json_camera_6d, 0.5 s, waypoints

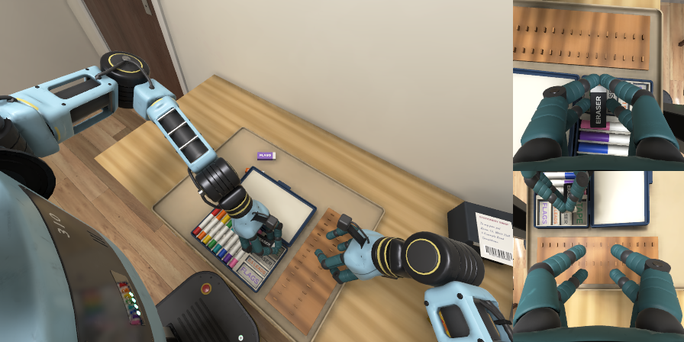R 161 170 515, -36 23 90, 63 -66 42, 30, tips 19 -23 131, 19 23 131, -19 23 131, -19 -23 131. L 34 176 579, 49 72 49, -58 69 -44, 0, tips 19 8 130, 19 -5 130, -19 -18 131, -19 18 131. Base. Camera 1431, -3 -56 -83
{"right": {"position": [0.161, 0.170, 0.515], "rotation": [-0.689, -0.719, -0.093, 0.627, -0.656, 0.420], "gripper": 0.030, "thumb": [0.019, -0.023, 0.131], "index": [0.019, 0.023, 0.131], "middle": [-0.019, 0.023, 0.131], "ring": [-0.019, -0.023, 0.131]}, "left": {"position": [0.034, 0.176, 0.579], "rotation": [0.653, 0.065, -0.755, -0.576, 0.690, -0.439], "gripper": 0.000, "thumb": [0.019, 0.008, 0.130], "index": [0.019, -0.005, 0.130], "middle": [-0.019, -0.018, 0.131], "ring": [-0.019, 0.018, 0.131]}, "base": [0.000, 0.000, 0.000]}

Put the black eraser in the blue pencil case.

{"right": {"position": [0.161, 0.170, 0.516], "rotation": [-0.690, -0.718, -0.094, 0.626, -0.656, 0.420], "gripper": 0.030, "thumb": [0.019, -0.023, 0.131], "index": [0.019, 0.023, 0.131], "middle": [-0.019, 0.023, 0.131], "ring": [-0.019, -0.023, 0.131]}, "left": {"position": [0.026, 0.205, 0.580], "rotation": [0.608, 0.089, -0.789, -0.633, 0.654, -0.415], "gripper": 0.000, "thumb": [0.019, 0.005, 0.130], "index": [0.019, -0.002, 0.129], "middle": [-0.019, -0.013, 0.129], "ring": [-0.019, 0.014, 0.129]}, "base": [0.000, 0.000, 0.000]}
